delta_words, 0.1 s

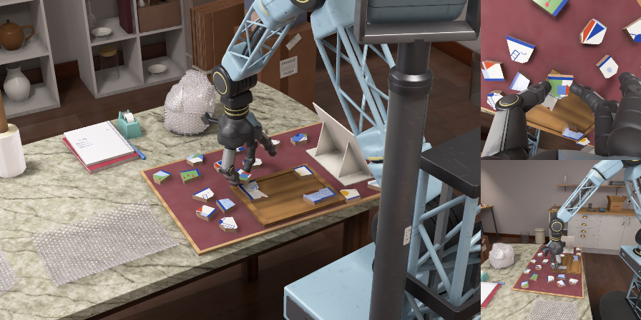R -21 1053 1630, 4 100 7, 52 -8 85, 35, tips 0 -31 176, 30 109 168, 0 27 178, -30 109 169. Base. Camera 1878, -1 53 85, 100 2 0

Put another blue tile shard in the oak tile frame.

R right 24 up 2 near 37 tipaway 3 ccw 24 tipright 1 close 15t500504499i500500500m500493498r500500500 B500500500
